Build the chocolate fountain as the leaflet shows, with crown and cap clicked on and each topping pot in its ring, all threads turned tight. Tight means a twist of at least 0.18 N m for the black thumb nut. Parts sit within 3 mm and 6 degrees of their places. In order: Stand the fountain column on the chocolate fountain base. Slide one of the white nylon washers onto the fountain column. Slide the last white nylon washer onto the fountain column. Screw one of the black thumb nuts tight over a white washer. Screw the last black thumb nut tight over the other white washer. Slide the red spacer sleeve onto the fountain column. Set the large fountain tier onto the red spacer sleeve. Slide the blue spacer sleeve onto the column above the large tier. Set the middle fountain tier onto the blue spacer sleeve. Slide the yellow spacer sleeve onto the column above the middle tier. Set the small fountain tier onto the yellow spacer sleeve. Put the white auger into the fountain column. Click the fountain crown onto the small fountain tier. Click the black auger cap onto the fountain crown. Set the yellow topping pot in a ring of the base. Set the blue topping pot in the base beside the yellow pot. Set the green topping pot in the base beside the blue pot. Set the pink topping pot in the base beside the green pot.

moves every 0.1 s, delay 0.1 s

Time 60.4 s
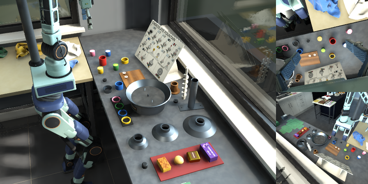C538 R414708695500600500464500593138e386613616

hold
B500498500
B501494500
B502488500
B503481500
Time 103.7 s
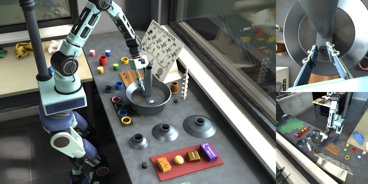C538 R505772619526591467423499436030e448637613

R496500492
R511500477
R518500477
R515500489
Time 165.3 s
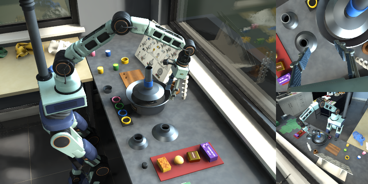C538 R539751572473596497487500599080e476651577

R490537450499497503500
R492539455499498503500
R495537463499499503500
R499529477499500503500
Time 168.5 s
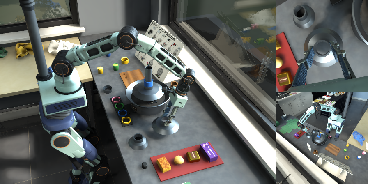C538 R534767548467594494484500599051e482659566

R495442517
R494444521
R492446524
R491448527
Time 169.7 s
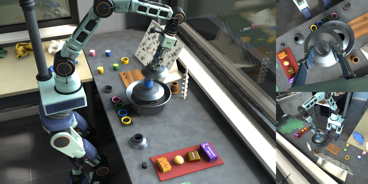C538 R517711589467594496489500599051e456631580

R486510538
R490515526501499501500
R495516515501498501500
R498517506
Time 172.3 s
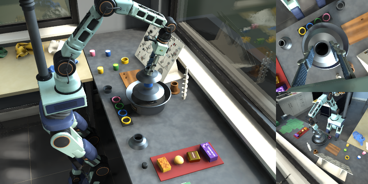C538 R511734604466594496488500599051e458633587

R500521499
R500510500
hold
hold
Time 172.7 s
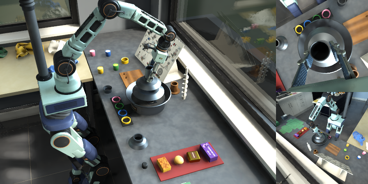C538 R511744604466594496488500599051e461636588

R500499500
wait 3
R500500500500500500529
hold
hold
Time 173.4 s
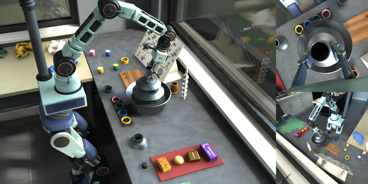C538 R511744604466594496488500599051e461636588

hold
hold
hold
R502496500
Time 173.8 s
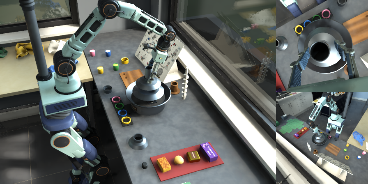C538 R511744604466594496488500599081e461636588

R505487500
R510481501500499500500
R517482504500497499500
R523485510500493498500
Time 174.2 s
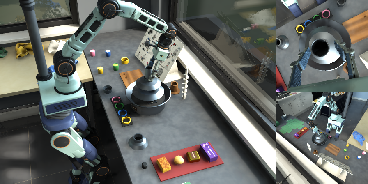C538 R513739604466594496487500599081e461636588

R526486521500490497500
R524488533501488496500
R515493546501487495500
R504499554501488495500
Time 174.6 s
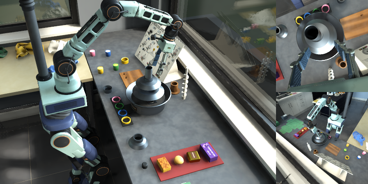C538 R524733613471595492474500597081e465640592

R494503560502490495500
R486508561502492496500
R480510558502494496500
R476513558502496496500
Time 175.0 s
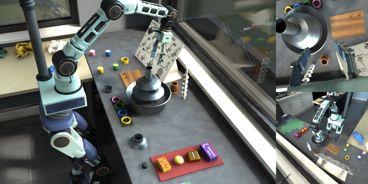C538 R522734638478597490459500591081e463644603

R474515555502497497500
R473517554502498497500
R472518553502499497500
R470518553502499497500
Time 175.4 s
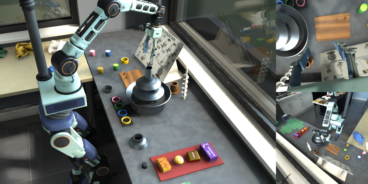C538 R510740662484598491455501589081e459646614

R470519550502500498500
R469521550502501498500
R468524550502501497500
R468524549502502497500
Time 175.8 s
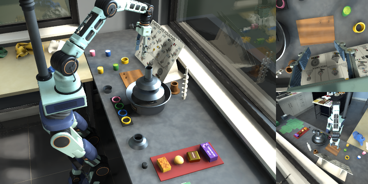C538 R497749685487599493455500589081e454651625

R469525548502503497500
R470528548502504497500
R470530547502504496500
R472532545502505496500
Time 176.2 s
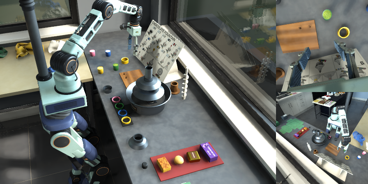C538 R483760706491600495458501591081e448661638

R475534541503507495500
R482534534503508495500
R489528524502507496500
R496519514502505497500
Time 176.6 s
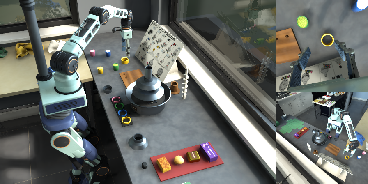C538 R472774723498600498467501595081e440675649

R500508506
hold
R500500500
hold
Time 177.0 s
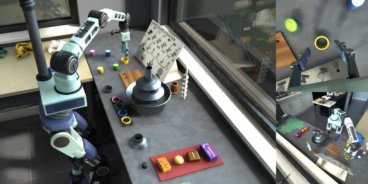C538 R471779727500600500472500596081e438680651

R500505499
R500517499
R499527499
R499528500
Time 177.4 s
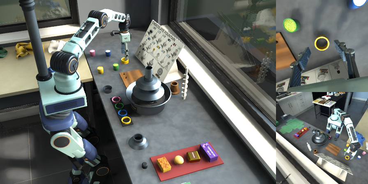C538 R470782727500600500472500596081e439681652

R499521500500500500500
R500511500
hold
hold
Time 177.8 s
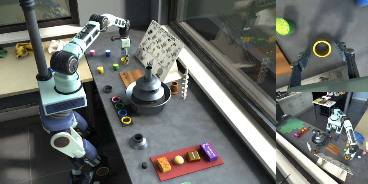C538 R470791727500600500472500596081e439687653

R500500500500500500466
hold
hold
hold
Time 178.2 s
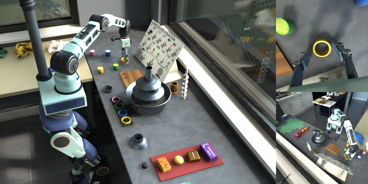C538 R470791727500600500472500596065e439687653

hold
hold
R500499499
R501494495500500500493
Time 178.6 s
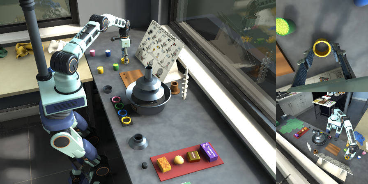C538 R470791727500600500472500596052e439687653

R503487490
R508477479
R512470465
R514465456500499501504
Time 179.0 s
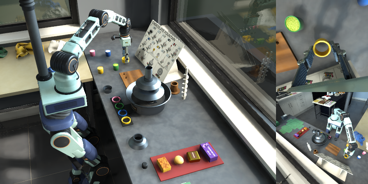C538 R473783718500600501472499596052e441672648

R514463453499499501500
R514465454
R515465453
R515464452
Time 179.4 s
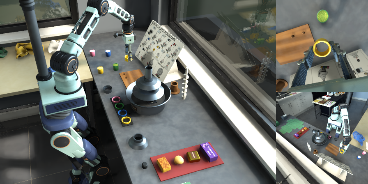C538 R479769700500600501471499596052e442655637

R515465453
R516466453499499501500
R516466452
R515466453
